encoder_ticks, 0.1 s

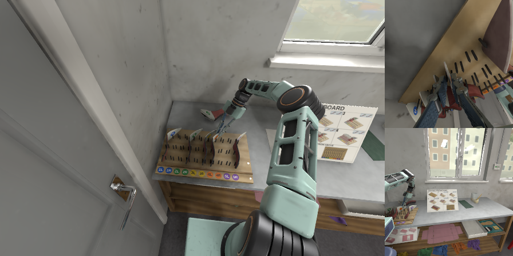R joints 24 76 42 58 -20 77 -134, 581 45 77, -34 37 -86, -65 -75 -7, 13. Torso joints 409. Base. Head 6 49. Camera -2 143 762, 66 7 -75, 10 -99 0
2321,2908,2522,2710,1824,2923,521,13,409,0,0,2048,2114,2603

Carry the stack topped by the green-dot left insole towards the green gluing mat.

2323,2901,2524,2714,1826,2927,523,13,409,0,0,2048,2112,2602
